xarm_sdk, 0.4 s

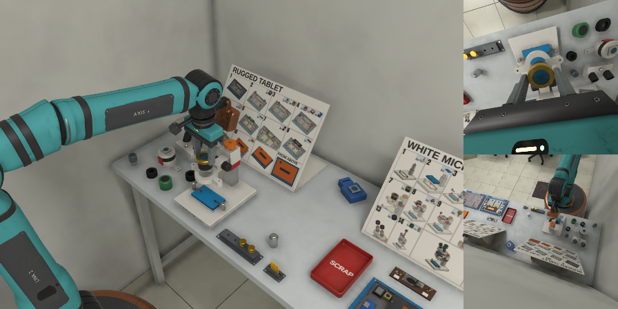R 547 36 194, 0 7 -100, -10 99 7, 51. Base. Camera 28 -745 934, 49 61 -62, 77 -64 -3
arm.set_servo_cartesian([546.7, 36.2, 194.1, 176.0, 0.3, -174.4])
arm.set_gripper_position(395)
base.move(0.0, 0.0, 0.0)

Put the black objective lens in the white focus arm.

arm.set_servo_cartesian([546.4, 34.5, 178.1, 176.1, 0.4, -174.4])
arm.set_gripper_position(365)
